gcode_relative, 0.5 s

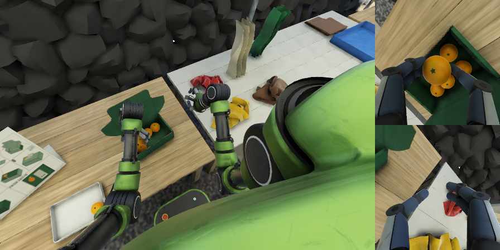R 556 -305 1020, 83 -3 -56, 43 -60 67, 34, tips 0 -26 146, 12 25 146, -12 25 147. L 500 21 927, -23 -8 -97, 67 71 -22, 46, tips 0 32 145, 12 -31 146, -12 -33 147. Base. Head -29 60. Camera 92 -33 1669, 43 -24 -87, -48 -88 0

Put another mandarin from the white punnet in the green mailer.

T1 G91 G1 X0.1 Y-0.7 Z-0.2 A0.0 B0.0 C0.0 S34.6
T2 G91 G1 X25.4 Y-91.9 Z-21.3 A-2.2 B1.2 C3.3 S31.7
